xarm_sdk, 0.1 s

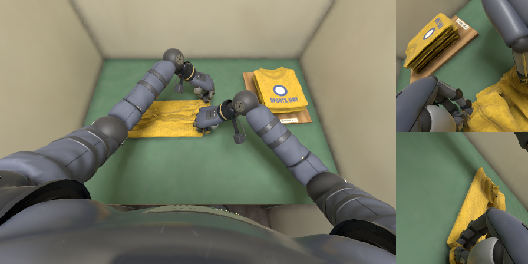R 432 21 812, 14 4 -99, -14 99 2, 0, tips 15 46 121, 18 61 125, 4 57 125, -13 53 121, -27 54 109. L 578 44 813, 0 -1 -100, -15 99 -1, 0, tips 16 -50 120, 29 -53 125, 3 -56 125, -12 -50 122, -27 -52 109. Base. Head 7 63. Camera 114 8 1426, 45 6 -89, 13 -99 0
right.set_servo_cartesian([431.9, 21.3, 812.4, 179.0, 8.0, -172.2])
right.set_gripper_position(0)
right.move_thumb(15.5, 46.2, 120.6)
right.move_index(17.8, 60.8, 125.4)
right.move_middle(3.7, 57.5, 125.1)
right.move_ring(-12.7, 52.6, 121.1)
right.move_little(-27.2, 54.3, 109.5)
left.set_servo_cartesian([578.3, 43.6, 812.8, -179.4, -0.2, -171.3])
left.set_gripper_position(0)
left.move_thumb(15.8, -50.0, 119.7)
left.move_index(28.7, -52.7, 124.7)
left.move_middle(3.4, -55.7, 125.2)
left.move_ring(-12.4, -50.2, 121.8)
left.move_little(-27.4, -52.1, 109.4)
base.move(0.0, 0.0, 0.0)
head.move(7.5, 63.2)

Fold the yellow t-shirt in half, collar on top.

right.set_servo_cartesian([428.5, 32.7, 836.0, 178.5, 8.0, -172.5])
right.move_thumb(19.3, 69.4, 107.9)
right.move_index(19.6, 39.3, 116.4)
right.move_middle(4.6, 48.2, 120.7)
right.move_ring(-12.7, 53.1, 121.1)
right.move_little(-27.1, 54.2, 109.5)
left.set_servo_cartesian([577.9, 54.5, 836.2, -179.9, -0.2, -170.4])
left.move_thumb(19.7, -71.6, 106.9)
left.move_index(19.3, -38.4, 117.8)
left.move_middle(4.4, -45.9, 120.3)
left.move_ring(-12.4, -50.5, 121.8)
left.move_little(-27.3, -52.5, 109.4)
